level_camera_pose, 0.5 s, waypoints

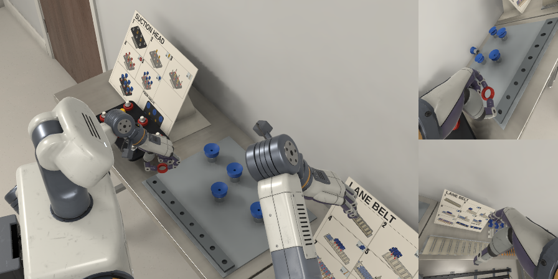R 180 926 737, 0 100 0, 96 0 28, 96, tips 15 -12 123, 21 106 124, 4 106 125, -13 107 122, -28 104 102. L -182 1358 1250, 1 100 0, -100 1 -10, 17, tips 17 -24 107, 17 -68 107, 6 -45 63, -10 -42 56, -22 -41 51. Base. Camera 1445, -2 70 71, 100 3 0
R545732434500600500596500528096t500500500i500500500m500500500r500500500l500500500 L455840563501600500400501490017t500500500i500500500m500500500r500500500l500500500 B500500500

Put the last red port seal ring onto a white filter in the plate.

L435837585501600500411501454002t501494497i500506498r500498499l500500501
